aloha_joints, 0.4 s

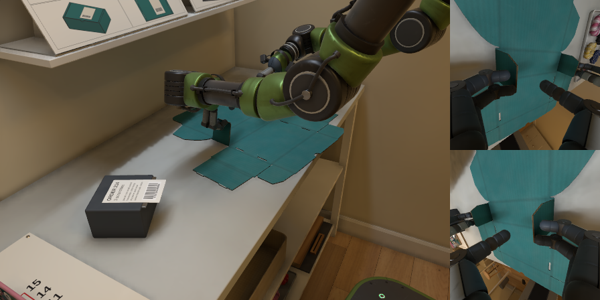R joints 6 22 62 73 -89 78, 617 -95 855, 12 53 -84, 0 -84 -54, 39, tips 0 -31 130, 12 30 131, -12 21 128. L joints 4 22 62 73 -87 78, 618 81 856, 12 -54 -84, 0 -84 54, 39, tips 0 31 129, 12 -30 131, -12 -21 128. Torso joints 671. Base. Camera -5 747 1289, 59 -62 -51, -74 -67 -4
[0.077, 0.380, 1.085, 1.276, -1.523, 1.368, 0.31, 0.000, 0.031, 0.129, 0.012, -0.030, 0.131, -0.012, -0.021, 0.128, 0.104, 0.383, 1.081, 1.272, -1.549, 1.361, 0.31, 0.000, -0.031, 0.130, 0.012, 0.030, 0.131, -0.012, 0.021, 0.128, 0.671, 0.000, 0.000, 0.000]

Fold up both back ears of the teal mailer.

[0.006, 0.459, 0.756, 1.439, -1.439, 1.124, 0.34, 0.000, 0.031, 0.129, 0.012, -0.030, 0.130, -0.012, -0.029, 0.131, 0.035, 0.453, 0.768, 1.428, -1.462, 1.126, 0.33, 0.000, -0.031, 0.130, 0.012, 0.029, 0.131, -0.012, 0.028, 0.132, 0.671, 0.000, 0.000, 0.000]
